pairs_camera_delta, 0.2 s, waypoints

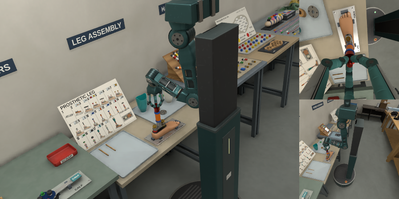R 40 32 1703, 11 86 50, 5 50 -86, 6, tips 0 -9 151, 11 6 151, -11 6 151. Base. Camera 1119, -14 -86 -50

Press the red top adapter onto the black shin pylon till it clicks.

position x=+4 y=+10 z=+4 rotation rx=-0.7 ry=+0.4 rz=-0.5 grip=+22 thumb thumb_x=+0 thumb_y=+27 thumb_z=-18 index index_x=-33 index_y=-19 index_z=-28 middle middle_x=+33 middle_y=-17 middle_z=-27 | base forward=+0 left=+0 turn_left=+0.0
